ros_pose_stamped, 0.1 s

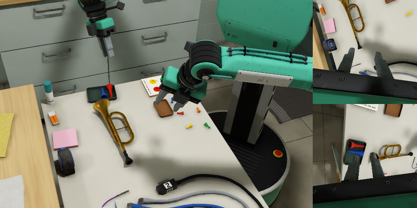R 452 -423 158, 17 39 -91, 29 86 42, 24. L 647 -86 242, -4 -43 -90, -38 84 -39, 44. Camera 1347 242 963, -65 -34 -68, -49 87 4
right_pose: {position: {x: 0.4516, y: -0.4232, z: 0.1582}, orientation: {x: 0.163, y: 0.962, z: 0.212, w: 0.050}}
right_gripper: {position: 0.0241}
left_pose: {position: {x: 0.6472, y: -0.0865, z: 0.2423}, orientation: {x: 0.186, y: -0.957, z: 0.214, w: 0.064}}
left_gripper: {position: 0.0439}

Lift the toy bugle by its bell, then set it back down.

right_pose: {position: {x: 0.4757, y: -0.4173, z: 0.1444}, orientation: {x: 0.192, y: 0.948, z: 0.248, w: 0.063}}
left_pose: {position: {x: 0.6611, y: -0.0898, z: 0.2245}, orientation: {x: 0.218, y: -0.939, z: 0.255, w: 0.072}}
